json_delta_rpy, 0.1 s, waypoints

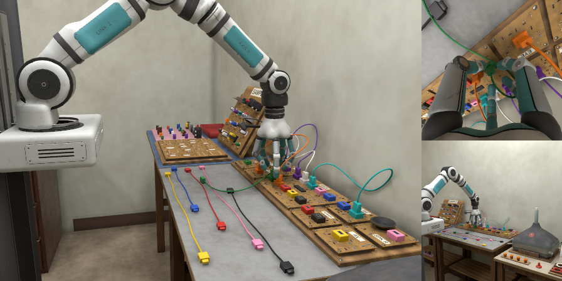R 671 39 72, 4 2 -100, 100 -1 4, 44, tips 0 -30 147, 28 -9 147, 17 24 147, -18 24 146, -73 -24 147. Base. Camera 237 -888 373, 24 95 -22, 97 -24 0

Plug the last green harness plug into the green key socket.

{"arm": {"position": {"x": -31.5, "y": -2.4, "z": 20.0}, "rotation": {"roll": 0.0, "pitch": 0.6, "yaw": -0.1}, "thumb": {"thumb_x": 0.0, "thumb_y": 0.3, "thumb_z": 0.0}, "index": {"index_x": 0.2, "index_y": -0.2, "index_z": 0.0}, "middle": {"middle_x": -0.2, "middle_y": 0.2, "middle_z": 0.0}, "ring": {"ring_x": -0.1, "ring_y": 0.0, "ring_z": 0.8}, "little": {"little_x": 11.0, "little_y": 3.0, "little_z": 0.0}}, "base": {"forward": -0.2, "left": -0.1, "turn_left": 0.0}}
